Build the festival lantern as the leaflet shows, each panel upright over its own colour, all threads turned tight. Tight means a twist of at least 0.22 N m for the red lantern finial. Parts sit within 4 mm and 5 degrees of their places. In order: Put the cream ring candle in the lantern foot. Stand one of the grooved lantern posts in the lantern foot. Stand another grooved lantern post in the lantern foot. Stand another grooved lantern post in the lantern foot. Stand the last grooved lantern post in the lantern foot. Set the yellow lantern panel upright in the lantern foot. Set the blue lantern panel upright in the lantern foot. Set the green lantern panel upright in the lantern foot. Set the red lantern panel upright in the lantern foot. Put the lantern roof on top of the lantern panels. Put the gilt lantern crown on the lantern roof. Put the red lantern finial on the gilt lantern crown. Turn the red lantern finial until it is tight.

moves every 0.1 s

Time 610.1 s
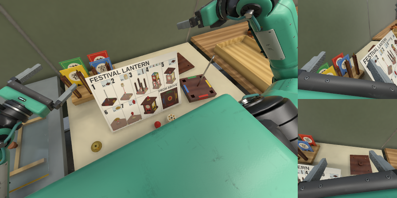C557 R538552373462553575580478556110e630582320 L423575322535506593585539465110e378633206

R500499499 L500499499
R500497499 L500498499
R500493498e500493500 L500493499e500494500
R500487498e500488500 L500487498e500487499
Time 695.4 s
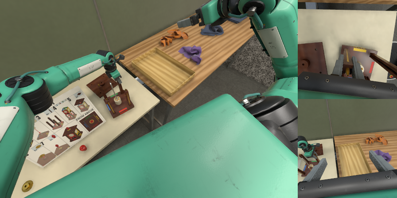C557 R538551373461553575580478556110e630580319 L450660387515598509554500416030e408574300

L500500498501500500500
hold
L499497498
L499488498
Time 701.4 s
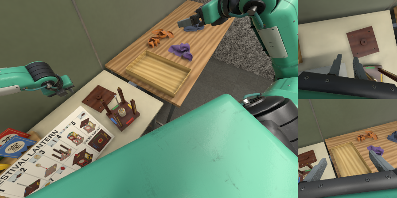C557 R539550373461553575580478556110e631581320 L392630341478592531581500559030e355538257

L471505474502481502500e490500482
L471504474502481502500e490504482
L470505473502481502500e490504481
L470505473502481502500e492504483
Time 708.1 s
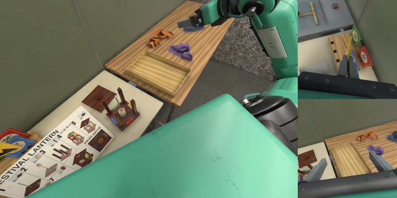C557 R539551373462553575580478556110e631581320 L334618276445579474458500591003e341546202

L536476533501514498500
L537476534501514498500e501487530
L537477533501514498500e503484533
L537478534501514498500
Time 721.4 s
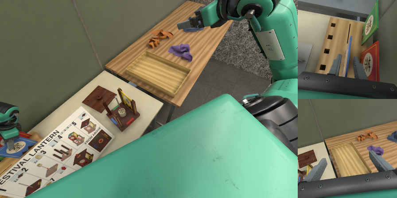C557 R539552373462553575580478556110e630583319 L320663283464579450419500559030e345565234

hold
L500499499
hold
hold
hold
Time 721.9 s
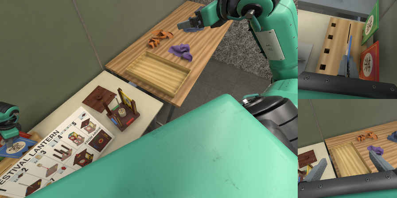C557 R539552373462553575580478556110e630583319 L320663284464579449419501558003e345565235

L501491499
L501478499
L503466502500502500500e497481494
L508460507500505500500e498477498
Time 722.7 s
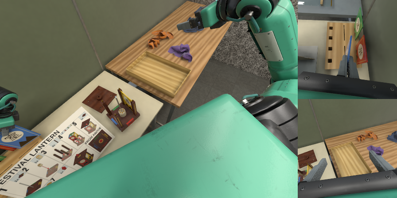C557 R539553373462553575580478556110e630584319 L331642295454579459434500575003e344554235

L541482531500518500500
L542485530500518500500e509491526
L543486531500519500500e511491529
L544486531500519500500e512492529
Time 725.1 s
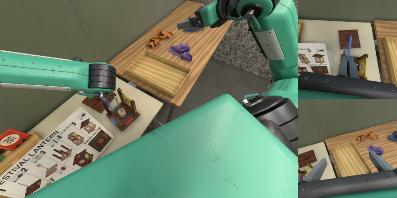C557 R538552373461553575580478556110e629582319 L443606330457579543571500570003e381530285

hold
hold
hold
hold
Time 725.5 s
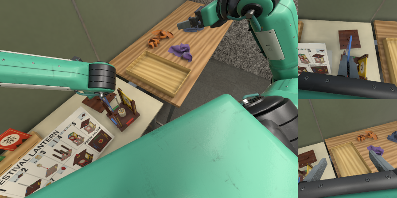C557 R539552373461553575580478556110e629583319 L443606331457579543571500570003e381530285

L499499498
hold
hold
hold
L500504499
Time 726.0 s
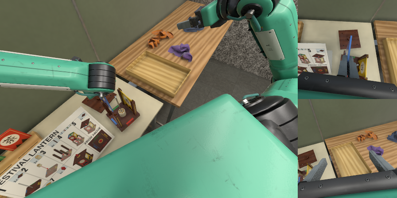C557 R539552373461553575580478556110e630583319 L443606330457579543571500570003e381530285

L500509499
L499512499
L499512499
L499510499
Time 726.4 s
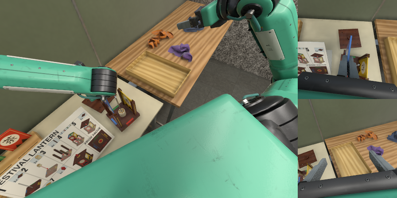C557 R538552373461553575580478556110e630583319 L443610331457579543571500570003e382534286

L500507498
L500504498
hold
hold
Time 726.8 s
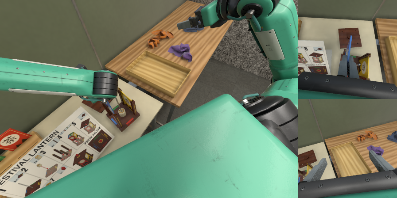C557 R539552373461553575580478556110e630583319 L443614331457579543571500570003e382535287

hold
L499501498
L498503498
L498506499
L499508499
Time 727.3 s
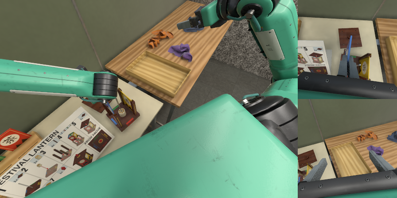C557 R538552373461553575580478556110e630583319 L443615331457579543571500570003e382537287

L500505498
L500501498
hold
hold
L500511499
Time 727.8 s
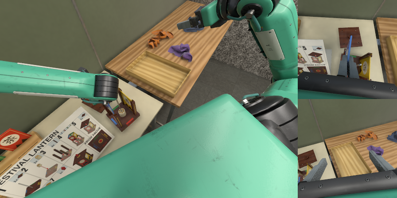C557 R539552373461553575580478556110e630583319 L443617331457579543571500570003e382538287

L500524499e502515505
L500533498e506520507
L500537498e506523507
L500539498500500499500e506526506
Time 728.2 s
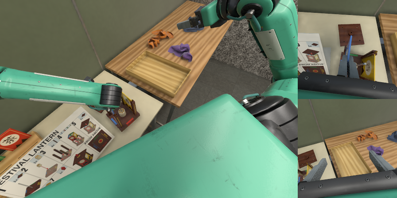C557 R538552373461553575580478556110e630582319 L443630330457579543571500570003e384546290

L500538498
L500538498
L500538499
L500533499e506522503
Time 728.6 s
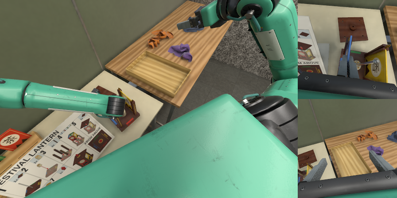C557 R539552373462553575580478556110e630583319 L443648330457579543571500570003e386558292

L500527498e507517503
L500519498
L500512498
hold
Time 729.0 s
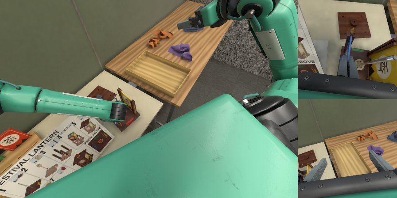C557 R538552373461553575580478556110e630582319 L443657330457579544571500570003e388564292

hold
L499501499
hold
L499501499500500499517
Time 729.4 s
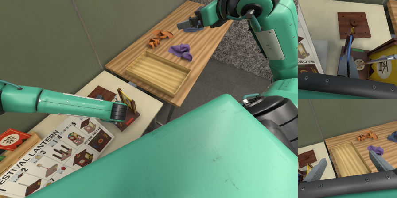C557 R538552373461553575580478556110e629582319 L443657330457579544571500570003e388564293

hold
L499500499
hold
L500497498
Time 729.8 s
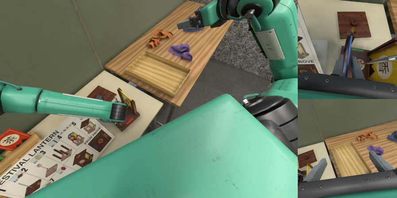C557 R539552373461553575580478556110e630582319 L443658330458579544571499570020e388564292

L501485497
L500472496500499500500
L495462493500497500500e493475497
L487458490500494500500e487471493
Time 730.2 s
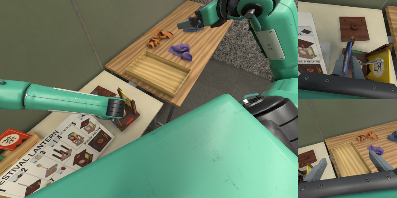C557 R538552373461553575580478556110e630582319 L442645328456579542569499573020e386557291

L474461486500490500500e479474485
L462468482500487500500
L456475481500486500500
L452479481500486501500e469483471
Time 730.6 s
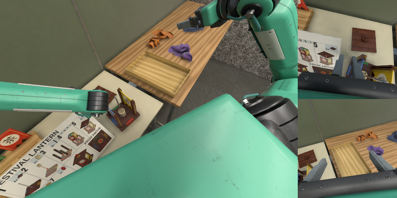C557 R538552373461553575580478556110e630582319 L425632322449580533554499584020e374548282

L451483481500487501500
L451486480500486501500
L450490479500486501500e472491464
L449493479500486501500e476493464
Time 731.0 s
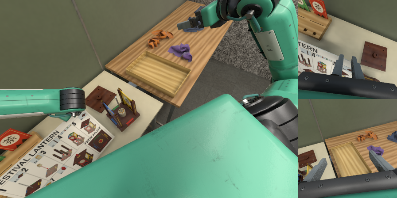C557 R539552373461553575580478556110e630583319 L403627314443579522535500594020e360543267

L449496479500485501500e477497463
L450499478500485501500e478501462
L450502478500485500500e480501462
L450504478500484500500e483501464
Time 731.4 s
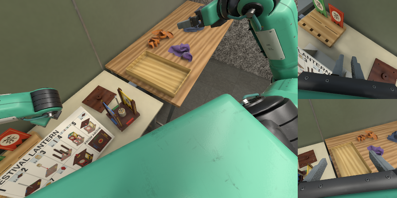C557 R539552373461553575580478556110e630583319 L381627305439579508513500599020e350542249

L451505477500484500500e485503464
L452508477500484500500e486506464
L452509478500484500500e490506469
L453510478500484500500e492507472
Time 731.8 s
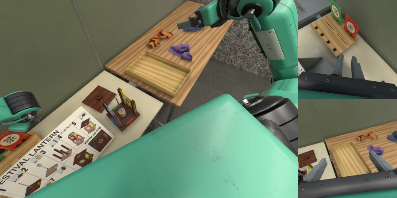C557 R539552373461553575580478556110e630583320 L362630297439579495491500600020e344544234

L453510478500484500500e493507473
L453510478501484500500
L453510479501484500500e495514475
L453510479500484501500e496517478
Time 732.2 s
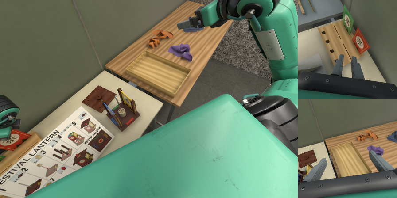C557 R539552373461553575580478556110e630583320 L338635287443579478464500593020e341548222

L453511478499485501500e498511485
L453511479500485501500e499505491
L453509480500485501500
L453509481500485501500
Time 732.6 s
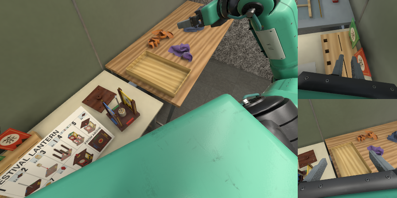C557 R539551373461553575580478556110e630582320 L317640279449578465443500582020e341551216

L454511480500485501500
L454511480500485501500
L454511479500485500500
L456511480500486500500
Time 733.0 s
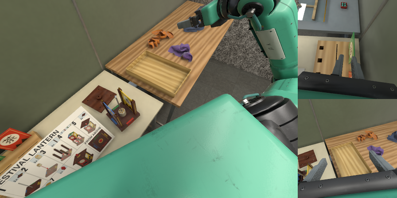C557 R539551373462553575580478556110e630582320 L296645270458578453426500567020e341555216

L463510483500488500500e502508513
L472507487500491500500e502506514
L486503493
L497500497500499501500
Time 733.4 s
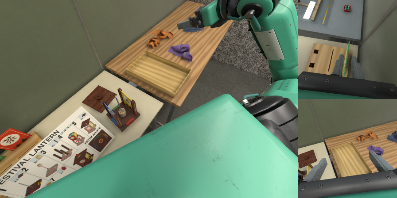C557 R539552373462553575580478556110e630583319 L286649265464578449419500558020e341559220

hold
hold
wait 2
L501499500
L501499501
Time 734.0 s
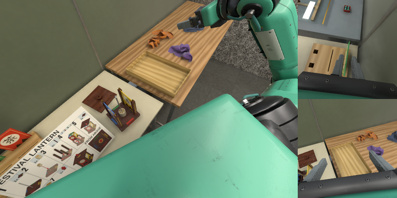C557 R539552373462553575580478556110e630583320 L286649265463578449419500558020e341559220

hold
hold
hold
L499508497500500500510
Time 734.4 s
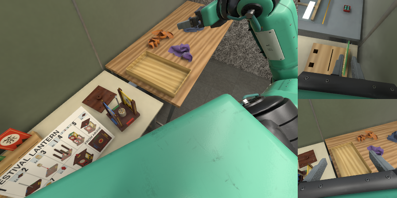C557 R539552373462553575580478556110e630583320 L285649266463578449419500558024e341559221

L497517495
L497522495
L497522495
L498521495
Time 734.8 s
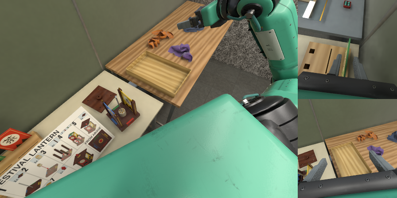C557 R539552373462553575580478556110e630583320 L284659264463577448419500558030e342564223

L499517496
L499509497
L500503498
hold
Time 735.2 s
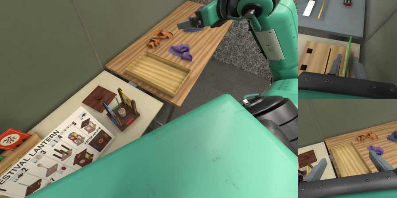C557 R539552373462553575580478556110e630583320 L283663263463577449419500558030e343567224

hold
L501498499500500500470
hold
hold
hold
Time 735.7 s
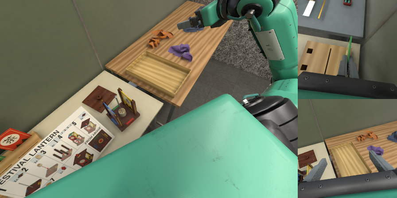C557 R539552373462553575580478556110e630583320 L283663263463577449419500558003e343566224

L501497500
L501485500
L501471499
L505461500500503500500
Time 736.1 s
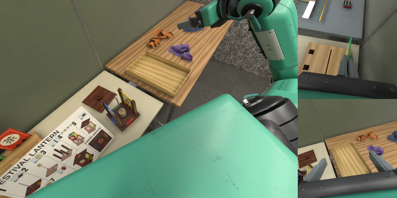C557 R539552373462553575580478556110e630583319 L283657263463578449419500558003e342563221

L511457503500507500500
L519457508500512500500e497475478
L526459512499516501500
L531461515499518501500
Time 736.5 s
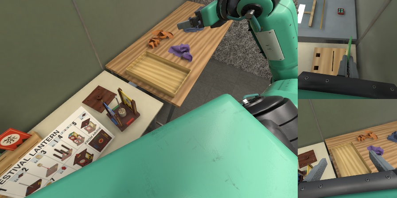C557 R539552373462553575580478556110e630583320 L291639267454577456430500572003e340553211

L533464517499519501500
L534466519499519500500
L536468522500518500500
L538470524500518500500e501487501
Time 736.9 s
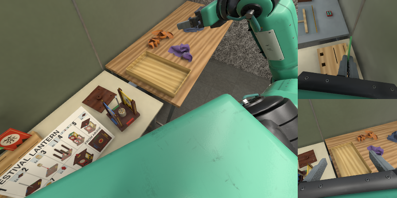C557 R539552373462553575580478556110e630583320 L306624276443577471454499589003e341548204

L538472525500518500500
L539474526500519500500
L540476526500519500500
L539477526500518500500
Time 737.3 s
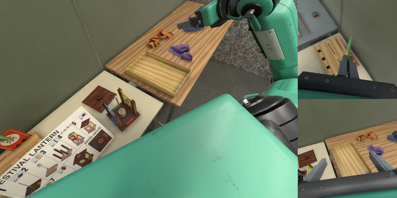C557 R539552373462553575580478556110e630583320 L321613286437577486477499597003e341543205

L539479525500518500500e501488513
L539480524500519500500
L539481523500519500500
L538483522500518500500
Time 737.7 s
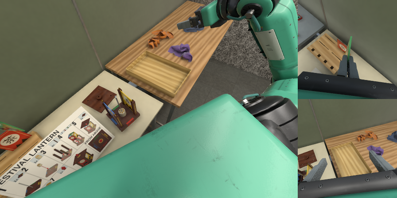C557 R539552373462553575580478556110e630583320 L340603298436576506509500600003e341539210

L537485521500519500500e502490514
L535486519500519499500e502489510
L535486517500519499500e502491509
L534488515500518500500e502493510
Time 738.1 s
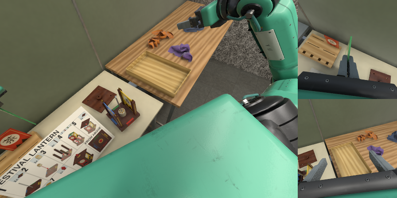C557 R539552373462553575580478556110e630583320 L356597307441577524537500593003e342535215

L533489515500518500500e501495509
L532490514500519499500e502495507
L532491513500519499500e502495507
L531492512500519500500e501495506
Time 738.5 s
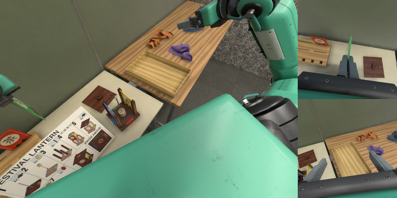C557 R539552373462553575580478556110e630583320 L371593314450577539561500579003e343532219

L531493511500519500500e502495507
L530494511500519499500e502496506
L530495511500519499500e501496505
L529496512500518500500
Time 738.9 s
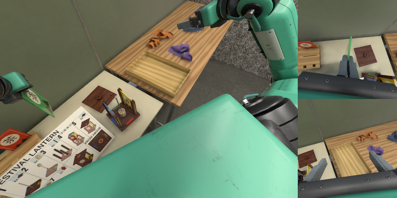C557 R539552373462553575580478556110e630583320 L385591319464578552581500558003e344530221

L528497512500518500500
L529498513501519499500
L529498513501519499500
L528499514500519500500e503497513
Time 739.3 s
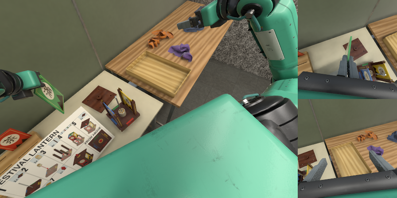C557 R539552373462553575580478556110e630583320 L397590325480577560594499533003e345530226

L528501515500519500500e504496515
L529502515500519500500e503499515
L528504515500519500500e504502517
L527504515500519499500e504500516
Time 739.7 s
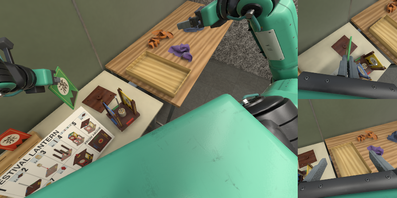C557 R539552373462553575580478556110e630583319 L410591332497578563600500505003e346529232

L528506515500519499500e505501519
L527508515501519500500e506504521
L527509515500519500500e507504522
L527510516500518500500e507504523
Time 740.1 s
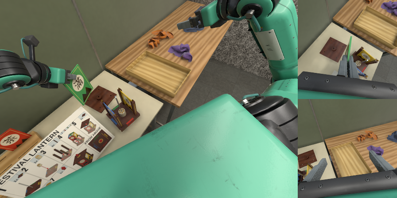C557 R539552373462553575580478556110e630583320 L422595339516578561597499476003e349530241

L527511516500518499500e509504525
L526512515500519499500e509504524
L525513514500519500500
L526514514500519500500
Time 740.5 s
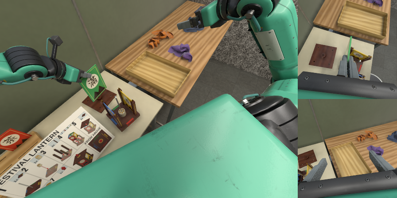C557 R539552373462553575580478556110e630583319 L434601347532578554586499450003e353532252

L525513514500518500500
L521512512500516500500
L517509508500513500500
L509505503500507499500
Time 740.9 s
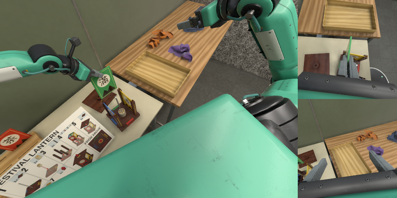C557 R539552373462553575580478556110e630583319 L444606352544578544572499431003e358538261

hold
L499499498501500500500
hold
hold
